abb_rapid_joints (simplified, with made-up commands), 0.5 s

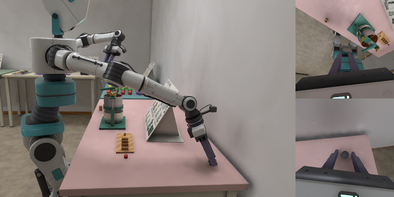R joints 78 59 -106 43 -87 41 25, 579 -674 28, 38 -27 -88, -59 -81 0, 55. L joints 110 40 -95 93 138 -103 -98, 354 143 314, -49 -21 -85, 39 -92 0, 26. Torso joints 384. Base. Camera -62 -1310 474, 45 87 -23, 89 -45 4
T_ROB_R: MoveAbsJ [77.8,59.0,-105.9,42.8,-86.5,41.3,24.9], v10, fine, tool0;
T_ROB_R: g_MoveTo 54.9;
T_ROB_L: MoveAbsJ [110.2,39.6,-95.5,92.9,137.7,-102.8,-97.8], v10, fine, tool0;
T_ROB_L: g_MoveTo 25.9;
Set_torso [383.8];
Set_base [0.0,0.0,0.0];

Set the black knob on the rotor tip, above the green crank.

T_ROB_R: MoveAbsJ [81.4,61.2,-108.1,47.3,-88.4,42.7,27.4], v40, fine, tool0;
T_ROB_R: g_MoveTo 18.9;
T_ROB_L: MoveAbsJ [96.7,51.9,-95.4,101.1,151.7,-78.4,-83.9], v150, fine, tool0;
